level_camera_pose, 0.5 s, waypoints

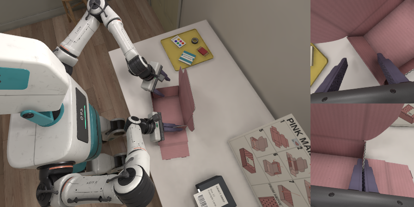R 87 843 208, 80 59 9, 11 0 -99, 2. L 18 803 419, 42 90 9, -35 25 -90, 79. Base. Camera 863, -4 93 38, 100 4 0
R522711302580559509511500401002 L505701355542590509465525410079 B500500500

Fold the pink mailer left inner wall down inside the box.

R522715302578562508511500401004 L507700354543589515420545461080
